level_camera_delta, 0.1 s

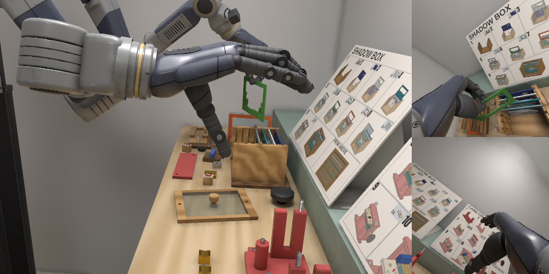R 68 113 429, 70 71 9, 70 -71 8, 96, tips 15 -12 123, 21 106 124, 4 106 125, -13 107 122, -28 104 102. L 136 159 984, 10 99 3, -95 11 -30, 0, tips 15 -40 124, 23 -54 125, 6 -54 125, -10 -42 56, -22 -41 51. Base. Camera 406, 1 31 95, 100 -3 0

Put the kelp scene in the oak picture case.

R500500500r500500500 L497510466500519500500t502488496i499507497m500506497r500500500l500500500 B500500500
